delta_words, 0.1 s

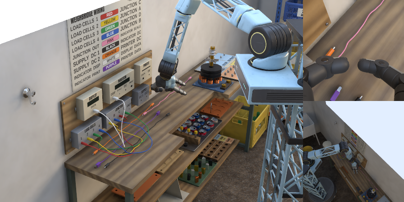R 82 1125 2363, -3 79 61, 100 -2 8, 13, tips 0 -19 158, 30 122 159, 0 17 160, -30 122 159. Base. Camera 2041, 0 45 89, 100 -1 0

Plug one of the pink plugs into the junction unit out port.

R right 18 down 24 away 47 tipnear 3 cw 4 tipright 2 open 1t500501500i500503497m500500500r500503498 B500500500
